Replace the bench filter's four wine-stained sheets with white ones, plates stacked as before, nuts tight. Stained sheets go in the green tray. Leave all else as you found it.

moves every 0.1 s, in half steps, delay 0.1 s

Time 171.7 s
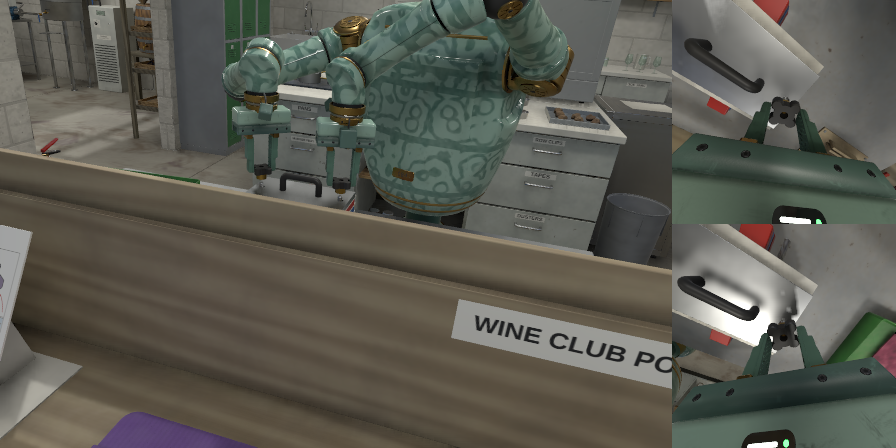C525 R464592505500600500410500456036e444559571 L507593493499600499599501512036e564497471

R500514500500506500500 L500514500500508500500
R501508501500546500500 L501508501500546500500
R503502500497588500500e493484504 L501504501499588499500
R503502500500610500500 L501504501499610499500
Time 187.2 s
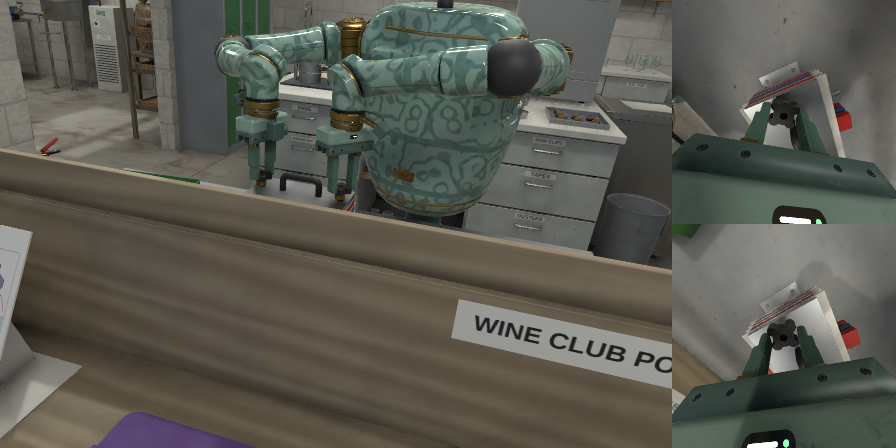C525 R465594505500600500564501577036e439542572 L507594493499600499414499449036e570525458

R498500507500616500500 L503502509499616499500
R498500507500614500500 L503502509499614499500
R498500507500616500500 L504502507500616497500
R500500508500616500500e499482501 L505502509500616497500
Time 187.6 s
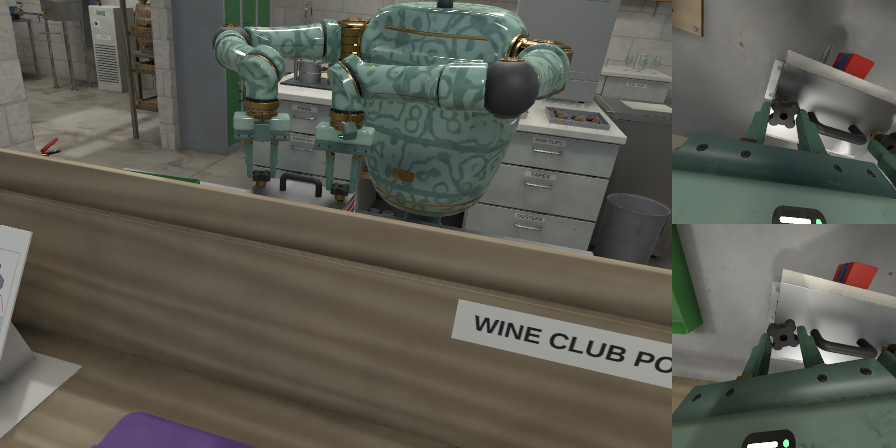C525 R464595504500600499600500493036e438535572 L507594493498600499408499539036e571535457

R500500508500616500500 L505502509500616497500
R500500508501616499500 L505502509499618496500
R503502509501610499500 L507502507499612496500
R503500509501578499500 L507504507499578496500
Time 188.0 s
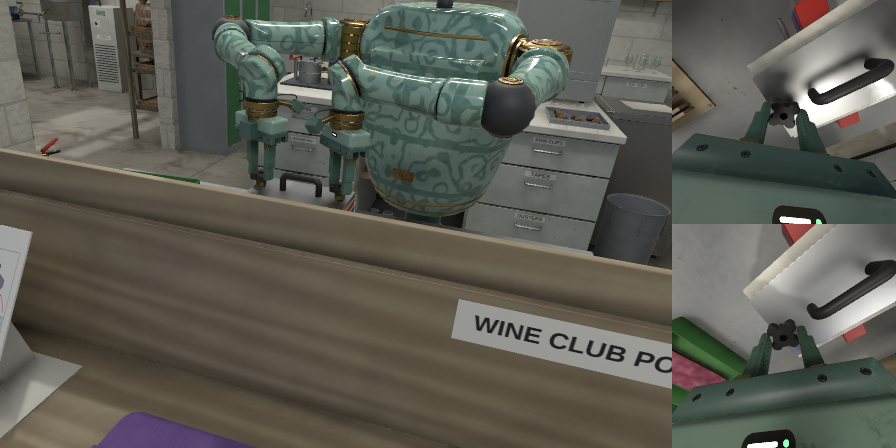C525 R464595504499600499563500422036e438530571 L507594493498600499466500594036e571542458

R503500509501542499517 L508504506499542496517
R503500509500520500500 L508504506499522496500
R503500506500504500500 L507502504499504499500
R503500500500458500500 L501498501500460500500
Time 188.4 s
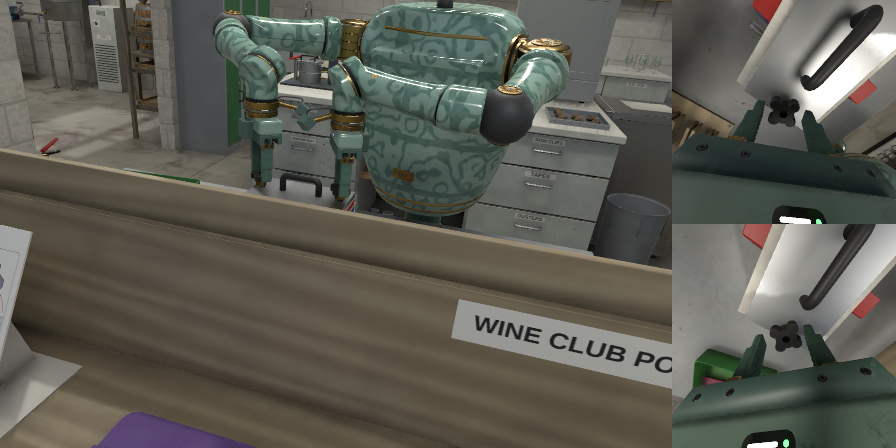C525 R464595506499600499546500411053e438529572 L508595494498600499486500599053e571544458

R501500499501412499500 L500498500500414500500
R500498500500388500500 L499500501500388500500
R500498500500384500500 L500498503501384501500
R500498500500386500500 L501498501501384501500
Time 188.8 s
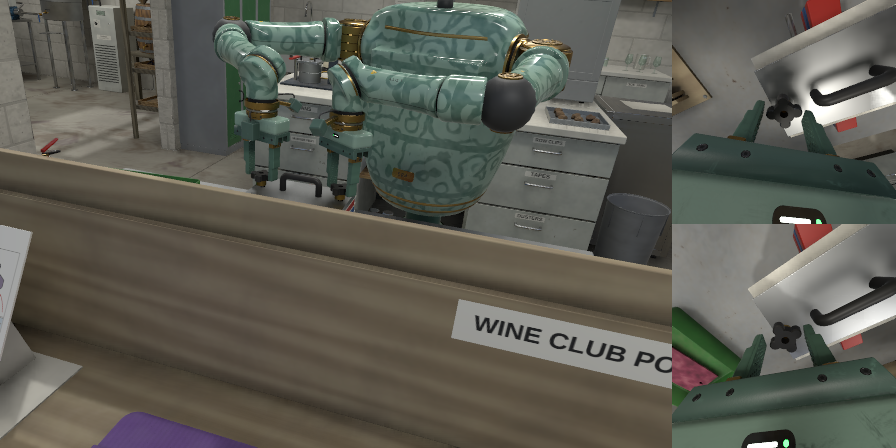C525 R464595505500600499593500463053e438534572 L507595494499600499424500565053e571537457

R501500499500386500500 L503498500501384501500e496470501
R501500501500384500500 L500498500501384501500
R501500501501384501500 L500498500501386501500
R500498500500386503500 L501498501501386501500
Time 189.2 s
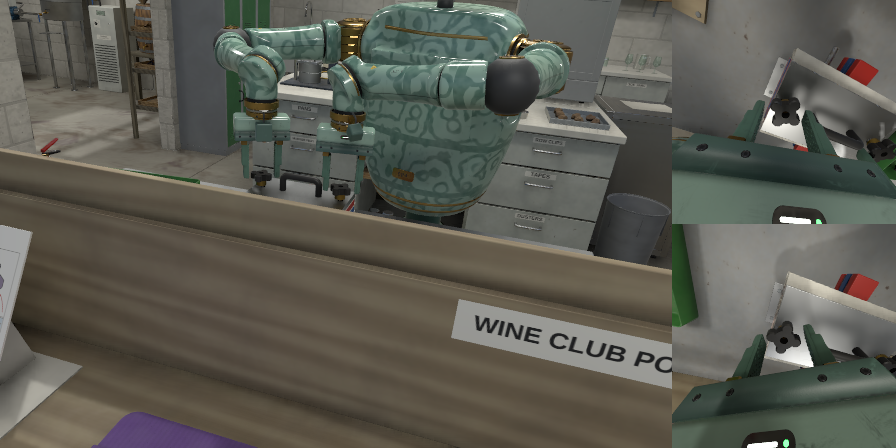C525 R464595505500600500590500544053e438539572 L507595494499600499401498488053e570530457

R501498499500384500500e504532502 L501500501500384500500
R501500501500384500500 L500500500500384500500
R501500501500386500500 L500498500501386501500
R500500500499386501500 L500498500501386501500
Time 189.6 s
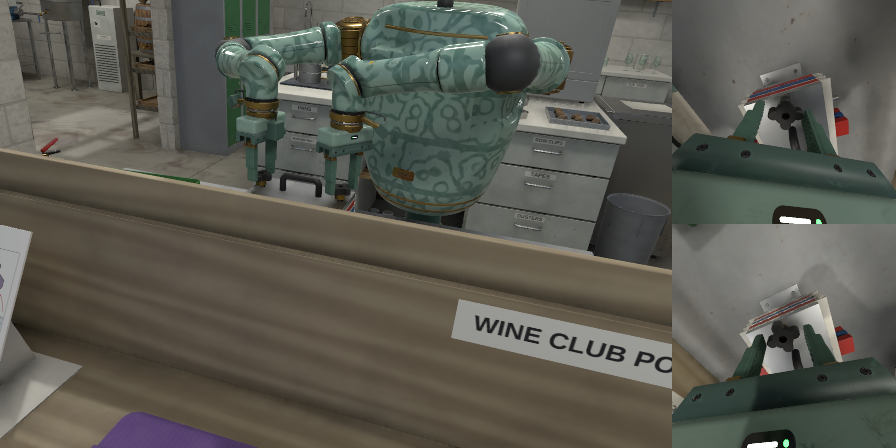C525 R464595505500600500527500596053e439545573 L507595494499600499443499418053e569522459

R500498500500384500500 L501498501501386501500
R500498500501384501500 L500498500501384501500
R501500501499386501500 L500498500501384501500
R501500501499386501500e508534500 L501498501501386501500
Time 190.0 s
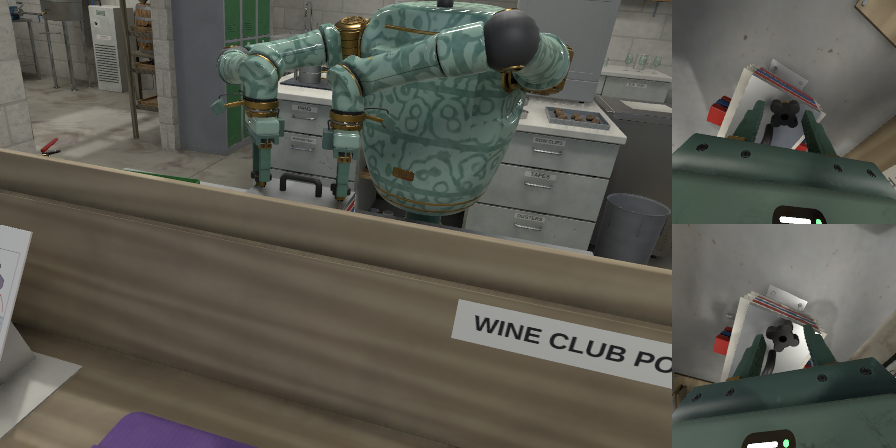C525 R464595505500600500447500585053e440550573 L507595494499600499523499403053e568514462

R500498500500386500500 L501498501501386501500
R501498499501384501500 L501498501501384501500
R500500500500384500500 L500498500501384501500
R501500501500384500500 L500498500501386501500
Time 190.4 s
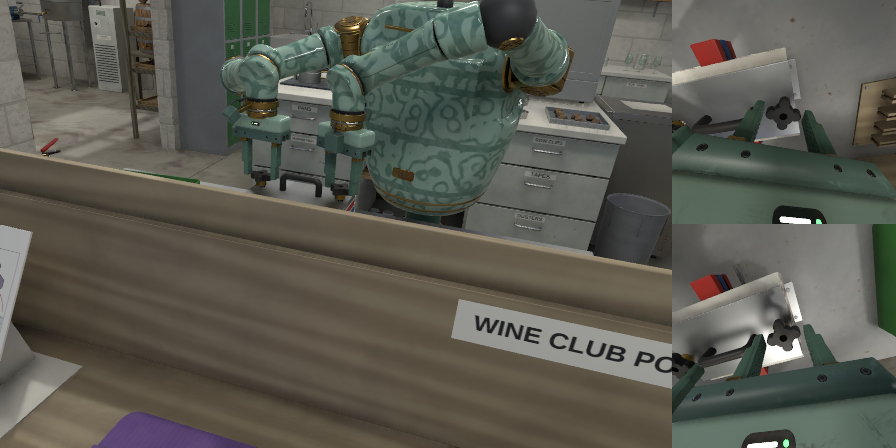C525 R464595505500600500401500517053e442556572 L508595494499600499588501452053e566505466

R501500501499392501500e513532496 L499498501501392501500
R501498501499422501500 L501498501500422500500
R501500501500458500460 L501498501500458500460
R500498500500480500460 L500498500500480500460
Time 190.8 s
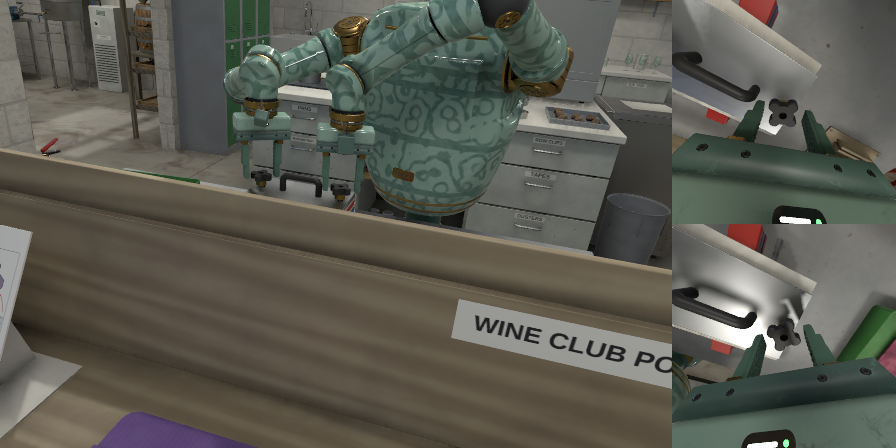C525 R464595505500600499408500461042e444561572 L507595494499600499600501507052e564499470

R501500499500490500460 L500500500500488500460
R503500500501496501490 L503500500500496500490
R503500500500498500490 L503500500500500500490
R503500500500500500490 L503500500500500500490
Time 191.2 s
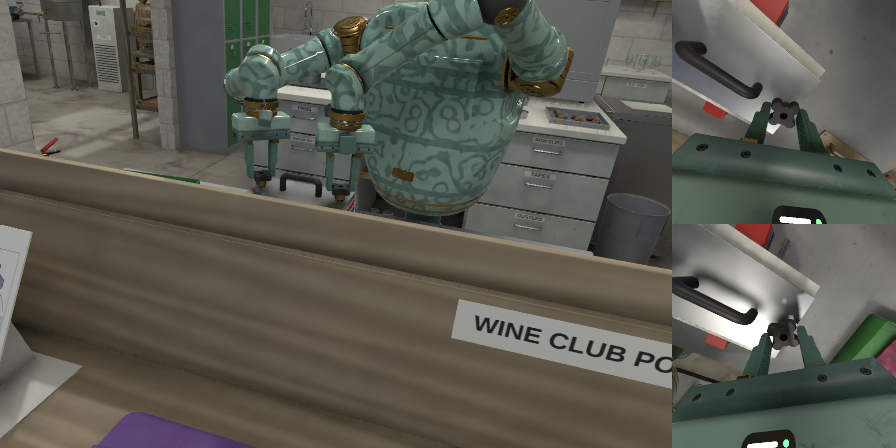C525 R464595505500600500410500456036e444561571 L507595494499600499599501512036e564499471

hold
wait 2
R503500500500546500500 L503500500500546500500
R503500500500592500500e491480503 L503500500499594499500
R503500500500616500500 L503502500499616499500
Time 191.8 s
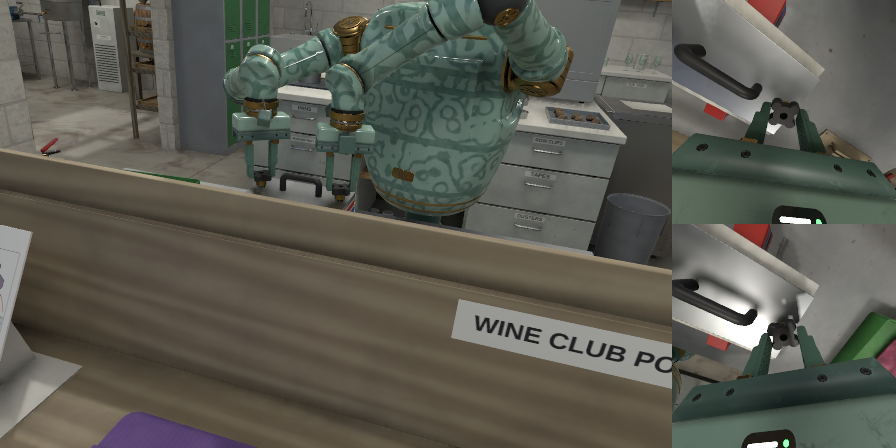C525 R464595505500600500403500476036e443558572 L507595494499600499600501491036e565502468

R501500499500616500500 L503502500499616499500
R500500500500616500500 L503502500499616499500
R500500500499616499500 L501502501500616497500
R500500500500616500500e493478504 L501502501499616496500
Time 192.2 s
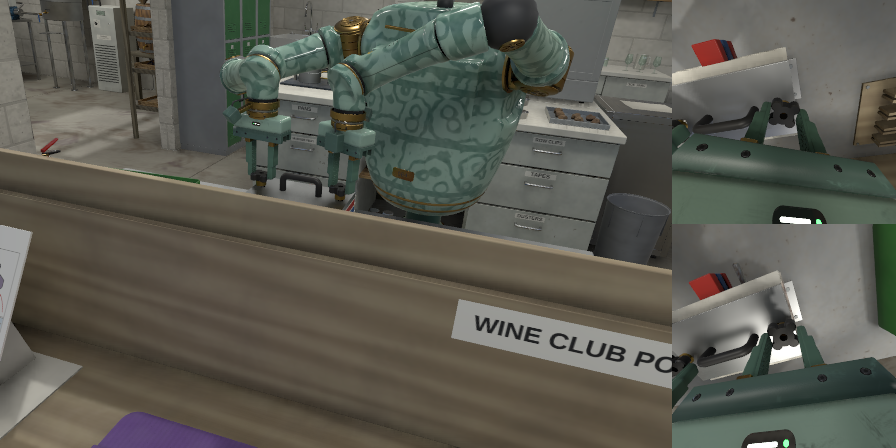C525 R464595505500600500417500556036e441552572 L508595494498600499560501420036e568511462

R499500501500614500500 L501502501497614497500
R499500501500616500500 L501502501499616499500
R499500501500614500500 L500502503499616499500
R497500503500616500500 L501502504499616499500
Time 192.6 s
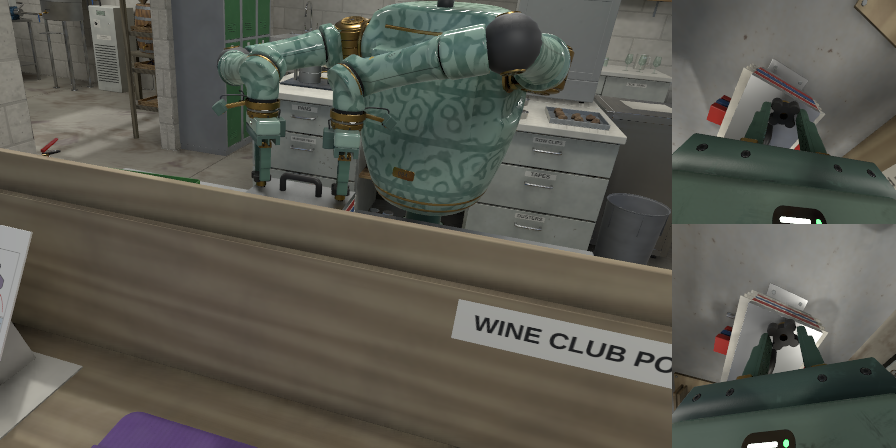C525 R465595505500600500486500599036e439546572 L508595493499600500481499402036e569520459

R497500503500616500500 L501502504499616499500
R496500504500616500500 L501502504499616499500
R497500506500616500500 L501502507499618499500
R497500506501616501500e497480500 L501502507499616499500
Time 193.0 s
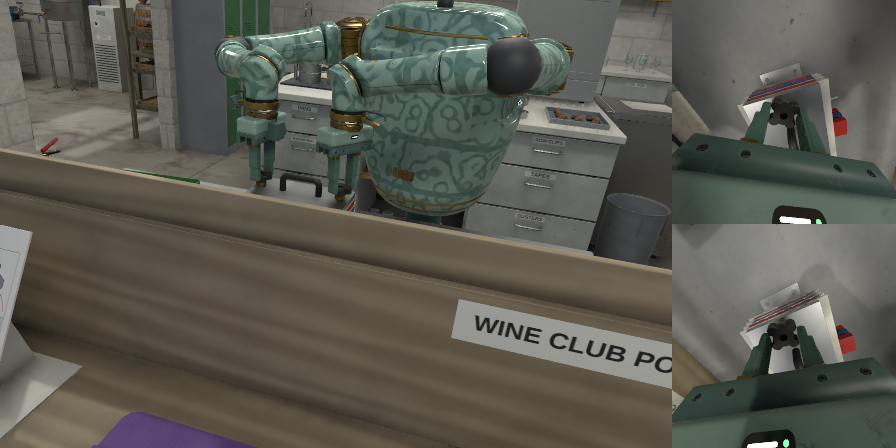C525 R465595504500600499564500577036e438541572 L507595493499600499414499448036e570527458

R498500507501616501500 L503502509499616499500
R498500507501614501500 L504502507500616500500
R500500508501616501500 L504504507501618499500
R500500508501616501500 L505504509500618497500
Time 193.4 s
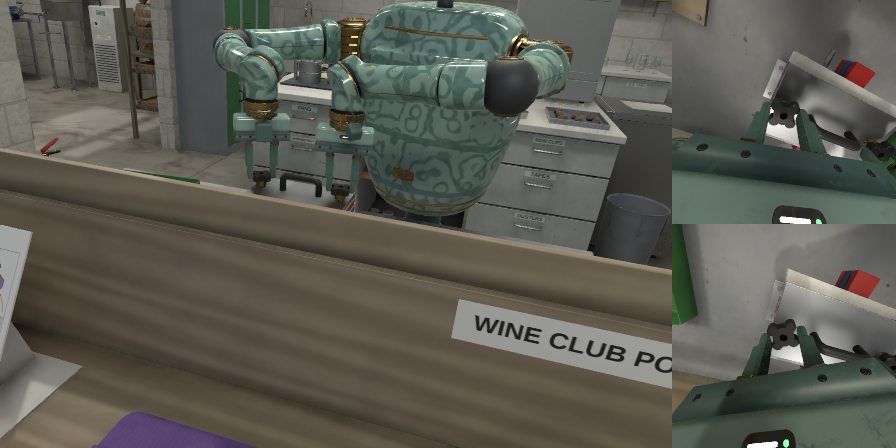C525 R464595504500600499600500504036e438536572 L507595493498600499404499529036e571535457

R500500508501614499500 L505504509500616497500
R501500510501616499500 L505504509499616496500
R503500509501610499500 L507504507499610496500
R503500509501578499500 L507504507499578496500
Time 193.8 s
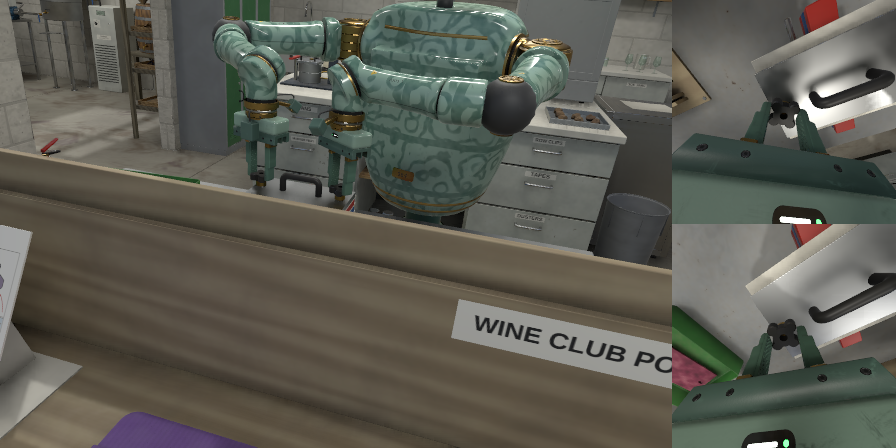C525 R464595504499600499570500429036e438530572 L507595493498600499457500590036e571542458

R503500509501542499517 L508504506499544496517
R504500507501520499500 L508504506499522496500
R503500506500504500500 L503500503499506499500
R501500501500460500500 L499498501500460500500
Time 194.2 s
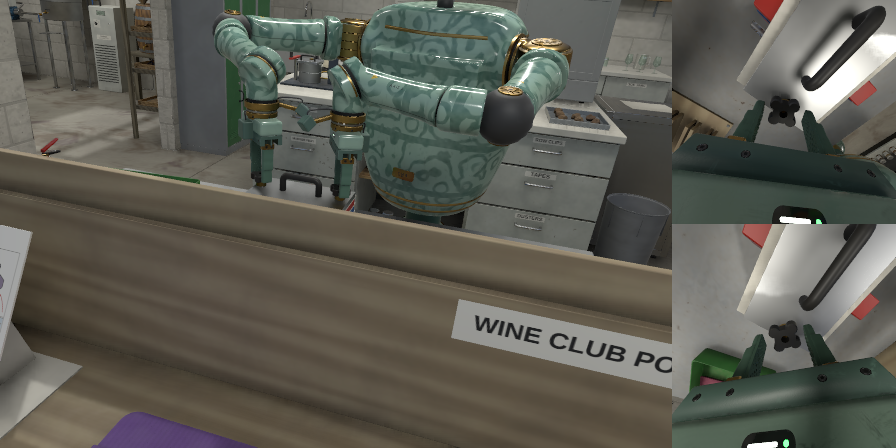C525 R464595505500600499545499411053e438529572 L508595494499600499486501599053e571544458

R500500500500412500500 L500498500500412500500
R500498500500388500500 L500498500500388500500
R501498501501384501500 L501498501501384501500
R500498500501386501500e500532500 L501498501501386501500e499470499
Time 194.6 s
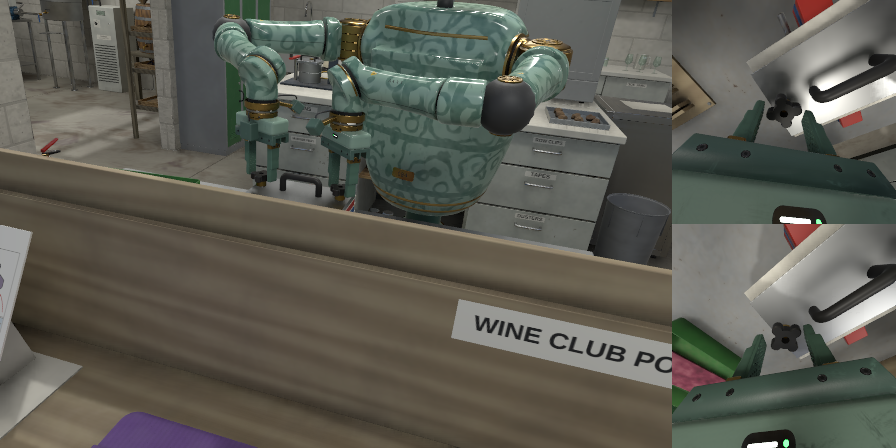C525 R464595505500600499583500445053e438532572 L507595494499600499439500580053e571539458

R501500499500384500500 L501498499501384501500
R500500500500386500500 L500500500501386501500
R501500501500386500500 L501498501501386501500
R501500501501384501500 L501498501500384500500
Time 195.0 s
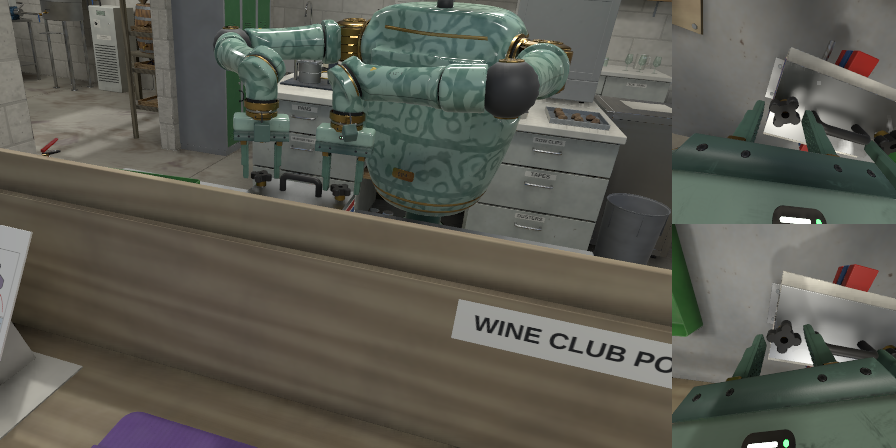C525 R464595505500600499594500534053e438540573 L507595494499600499400499499053e570530457

R500498500500384503500 L500498500500384500500
R500498500499384501500 L500498500501384501500
R501500501500384500500 L500498500501384501500
R501500501500384500500 L501498501501384501500
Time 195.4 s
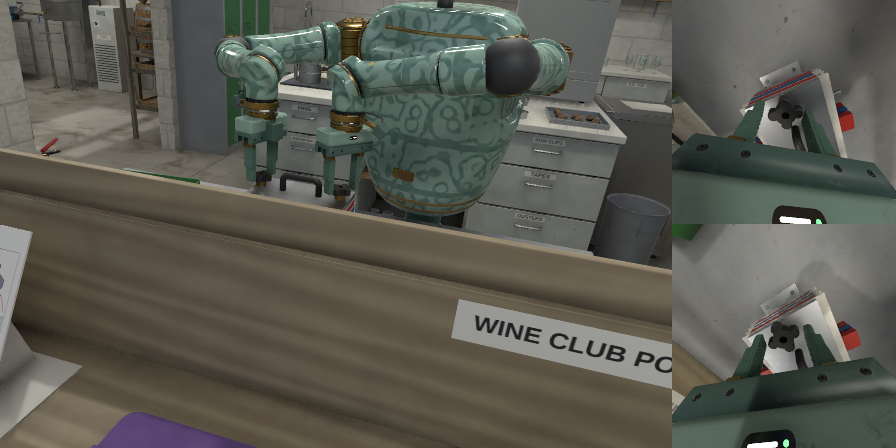C525 R464595505500600499537501593053e439544573 L508595494499600499435499424053e569522459

R501498499500386500500 L500498500501386501500
R500500500501384501500e509532497 L500498500501386501500
R500500500500386503500 L500498500501386501500
R501500501499386501500 L501498501501384501500
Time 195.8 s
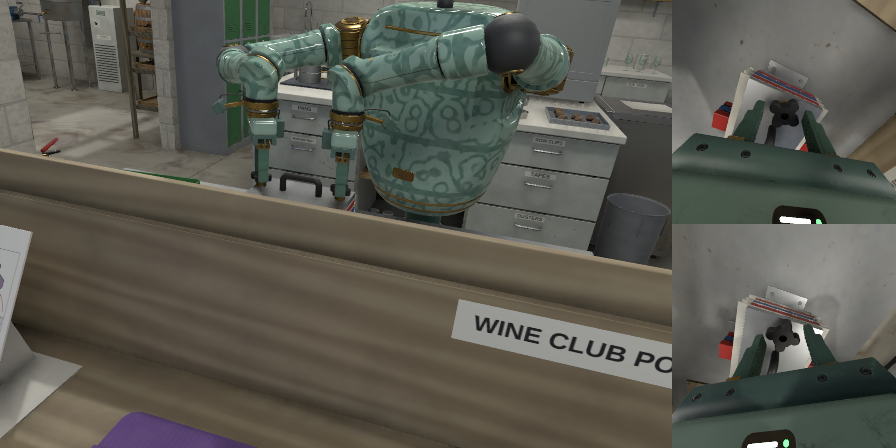C525 R464595505500600500456500590053e440550572 L507595494499600499512500401053e568514461

R501498501500384500500 L500498503501384501500
R500498500500384500500 L500498500501386501500
R500498500500384500500 L500500500501386501500
R501500501500386500500e513534496 L501500501501386501500
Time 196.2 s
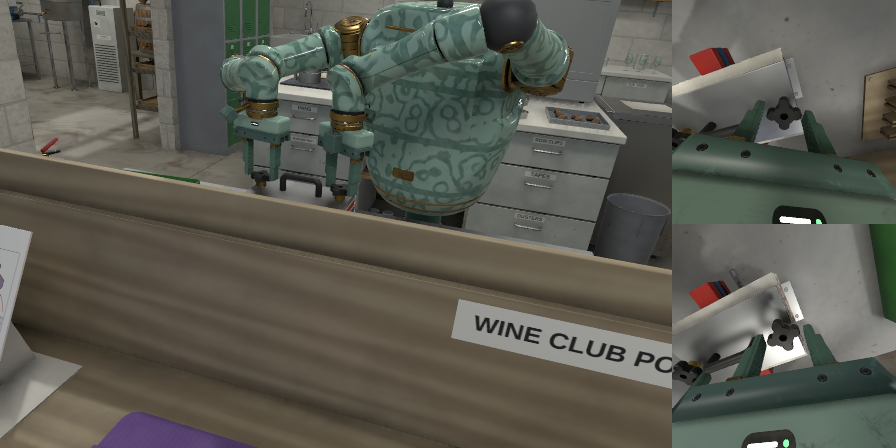C525 R464595505500600500404500527053e442556572 L507595494499600499582501442053e566506466

R501500501499392501500 L501498501501392501500
R500500500499424501500 L500498500500422500500
R500498500501458501460 L500498500500458500460
R501500499501480501460 L501498501500480500460
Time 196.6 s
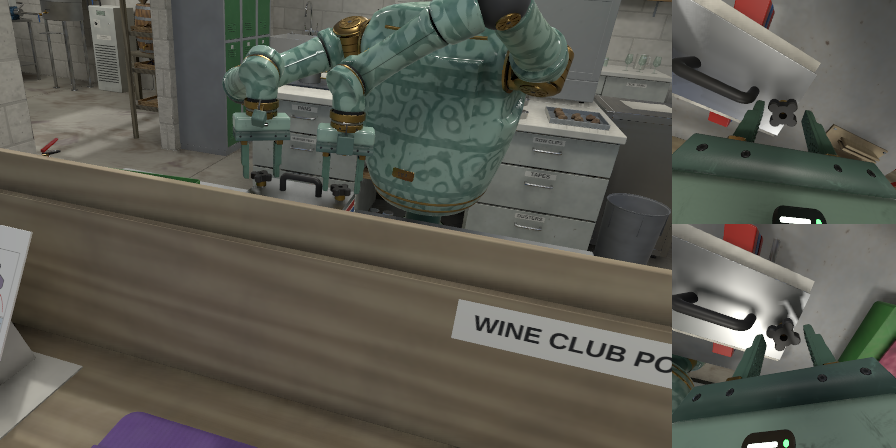C525 R464595505500600499407500463053e444560572 L507595494499600499600501505053e564500470

R501500499500496500460 L503500500500496500460
R501498501500542500500 L503500500500542500490
R501498501500588500460 L503500500499588499490
R501498501500610500490e489474505 L503500500499612499490
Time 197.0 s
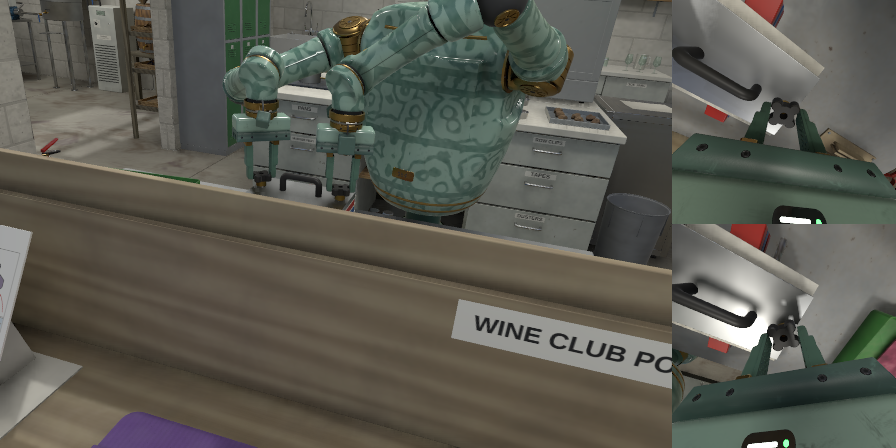C525 R464595505500600500403500477036e443558572 L507595494499600499600501490036e565502468

R501498501500614500490 L503500500499616499500
R500498500500614500490 L501500501500616497500
R500498500500616500500 L501502501497614497500
R499498501500616500500 L501502501497614497500
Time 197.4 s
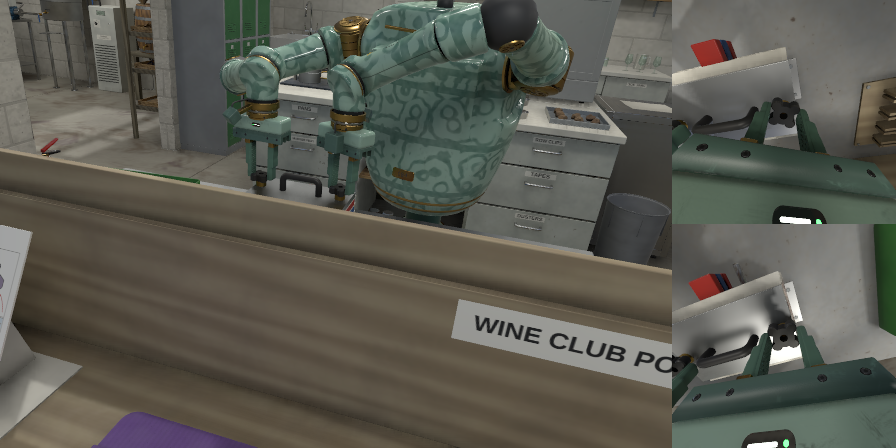C525 R464595505500600500417500556036e441552572 L507595494498600500560501420036e567512462

R499498501500616500500e493478504 L501502501497616497500
R499498501500614500500 L501502501497616497500
R499498501500616500500 L501502504497616497500
R498498504500616500500 L501502504497616497500
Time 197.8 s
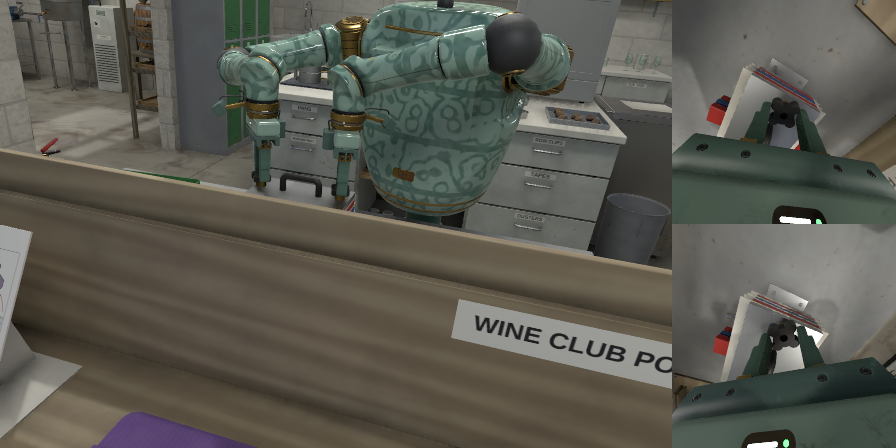C525 R465595505500600500486500599036e439547572 L507595493498600500481499402036e569520459

R498498504500616500500 L501502504499616499500
R498498504500616500500 L501502504499616499500
R498500504499616501500 L503502506499616499500
R500500506499616501500 L503502506499616499500
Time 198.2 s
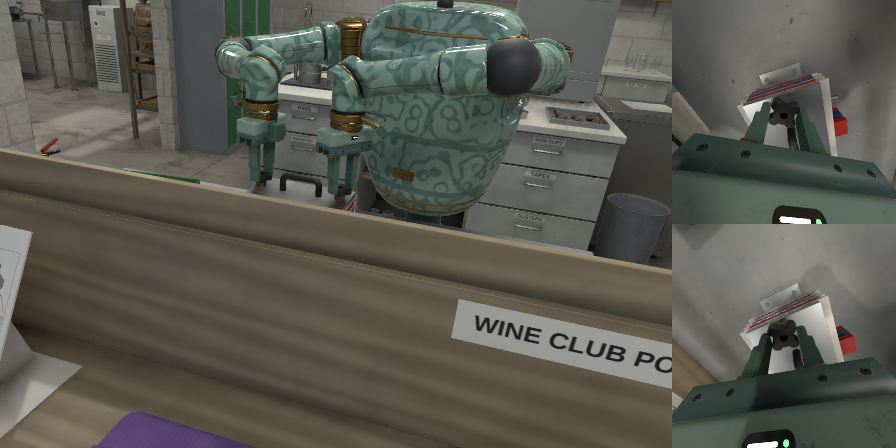C525 R464595505500600500564500577036e438541572 L507595493499600499414499449036e570528458

R498500507500616500500 L503502506499616499500
R498500507500616500500e497480503 L504502507499616499500
R498500507500614500500 L504502507499614499500
R501500507501614501500 L504502507500616497500
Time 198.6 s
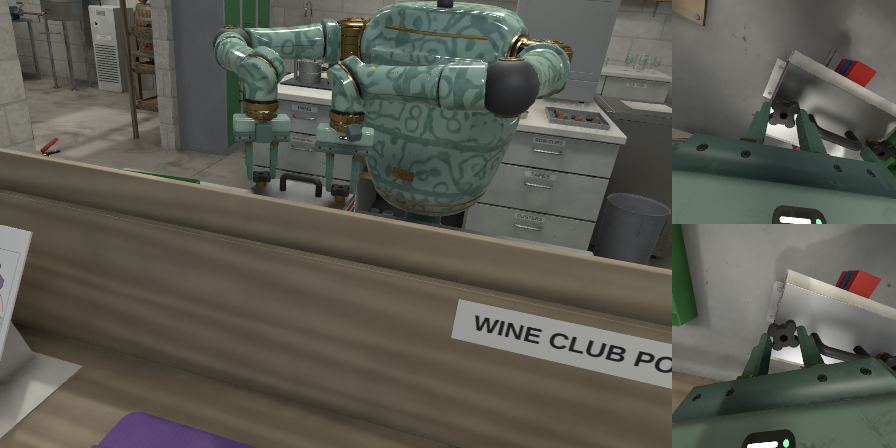C525 R464595504500600499600500503036e438536572 L507595493498600499404499529036e571535457

R501500507500614500500 L505502509499616496500
R501500507501616499500 L507502507499616496500
R501500507501610499500 L507502507499610496500
R501500507501578499500 L507502507499578496500
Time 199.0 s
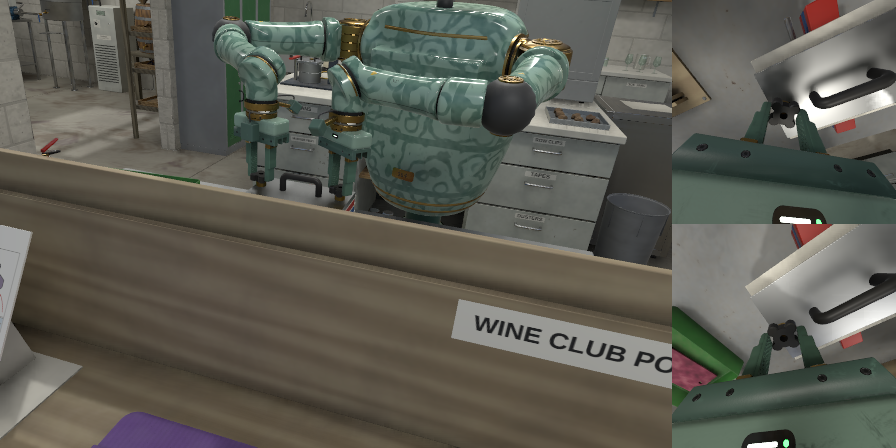C525 R464595504499600499570500428036e438530572 L507595493498600500457499590036e572543458

R501500507501542499517 L507502507497542497517
R501500507501520499500 L507502504497522497500
R503498506500510500500 L506500503499512499500
R501498501500504500500 L501500501
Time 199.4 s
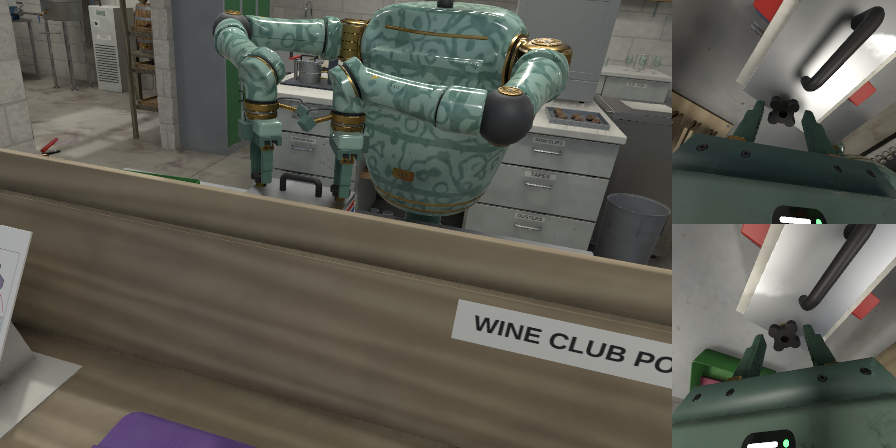C525 R464595505500600499545500411053e438529572 L508595494498600499487501599053e572545458

hold
L500500500499500499500
R501500501500500500500
hold
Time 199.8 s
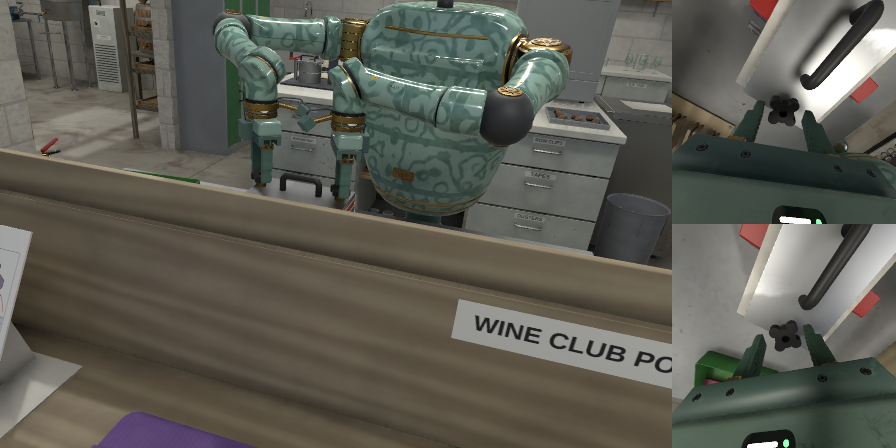C525 R464595505500600499544500410053e438529572 L508595494499600499488501599053e571544458

hold
hold
R501498501500454500500 L501498501501454501500
R501498501500408500500 L501498501501408501500
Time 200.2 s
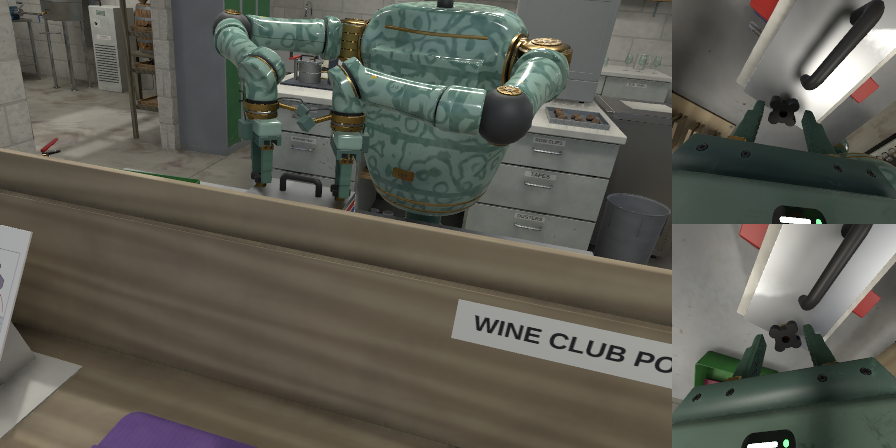C525 R464595505500600499554500416053e438530572 L508595494499600499477500597053e571543458

R501500501500386500500 L500498500501386501500e497470497
R500500500500384500500 L500500500500384500500
R500498500500384500500 L500500500500386500500
R501498499500386500500 L500498500501386501500
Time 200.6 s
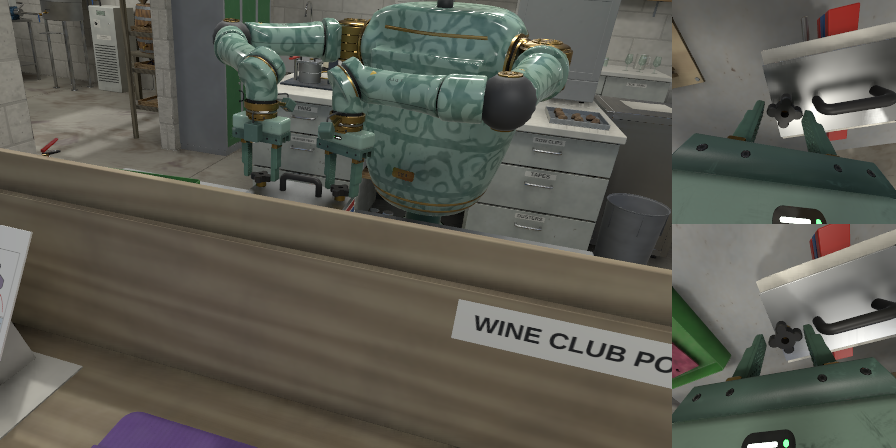C525 R464595505500600499599500484053e438535572 L508596494499600499412500548053e571536457

R503500500501386501500e503532500 L501498501501386501500
R501500501500386503500 L501498501501386501500
R500500500499386501500 L501498501501386501500
R500500500500386500500 L500498500501386501500
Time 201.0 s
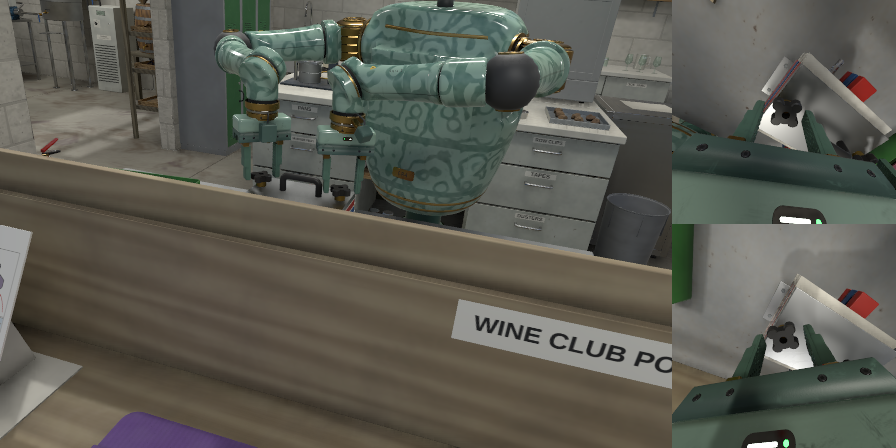C525 R464595505499600499579501561053e438541573 L508596494499600500405499468053e570528458

R500498500500384500500 L500498500500384500500
R501498501500384500500 L500498500500384500500
R501500501500384500500 L501498501501384501500
R503500500500384500500 L501498501501384501500
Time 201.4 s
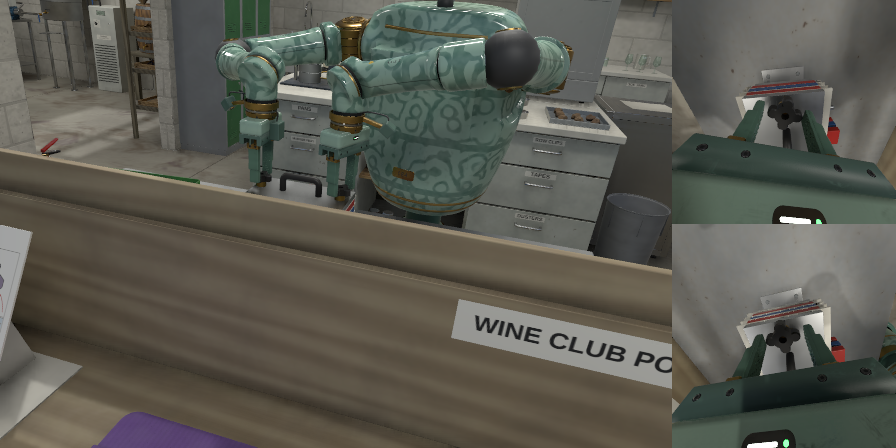C525 R464595505500600500507500600053e439546573 L508595494499600499461499408053e569520459

R501498499499386501500 L500498500501384501500
R500498500500386503500e507532499 L500498500501386501500
R499500501500386503500 L501498501501386501500
R500500500500386500500 L501498501501386501500
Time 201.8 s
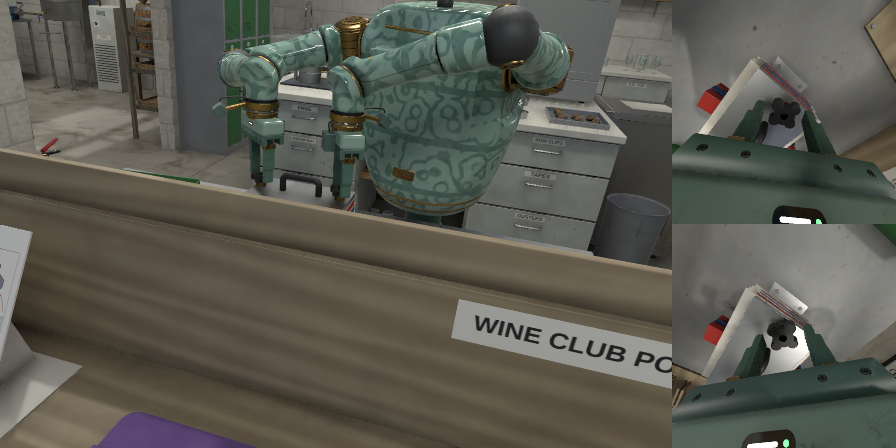C525 R464595505499600500431500572053e441552572 L508595494499600499542500409053e567512462

R500498500500384500500 L500498500501386501500
R501498501500386500500 L499498501501386501500
R501500501500384500500 L499498501501384501500
R501500501499390501500e514532495 L501498501501390501500
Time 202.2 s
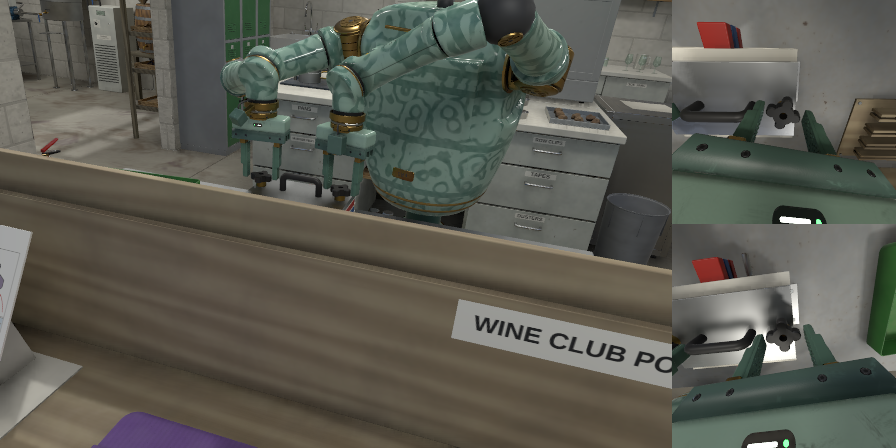C525 R464595505500600500400500496053e442557572 L507595494499600499596501471053e565504467

R500498500499424501500 L503498500500424500500
R501498499500458500460 L500498500500458500460
R501500499500480500460 L500498500500480500460
R501500501500496500461 L503500500500498500461
